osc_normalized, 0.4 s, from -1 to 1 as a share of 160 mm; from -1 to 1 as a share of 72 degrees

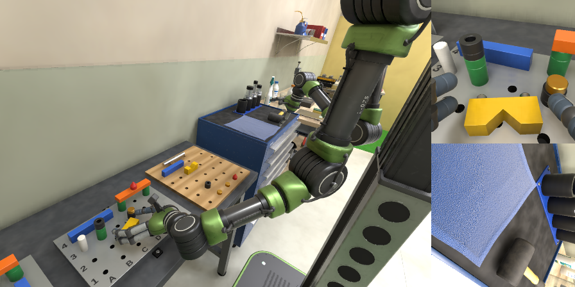R 382 -395 1094, 65 -37 -67, 58 -33 74, 126, tips 0 -75 146, 12 74 147, -12 74 147. L 481 487 920, 84 37 -40, 34 -93 -13, 81, tips 0 49 146, 12 -48 147, -12 -48 147. Base. Camera 80 728 1439, 45 -76 -47, -82 -56 11

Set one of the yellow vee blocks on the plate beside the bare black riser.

[0.000, 0.000, 0.000, 0.000, 0.000, 0.000, -1.00, 0.000, 0.000, 0.000, 0.000, 0.000, 0.000, 0.000, 0.000, 0.000, 0.000, -0.001, -0.128, 0.000, 0.000, 0.000, -0.29, 0.000, 0.000, 0.000, 0.000, 0.000, 0.000, 0.000, 0.000, 0.000, 0.000, 0.000, 0.000]
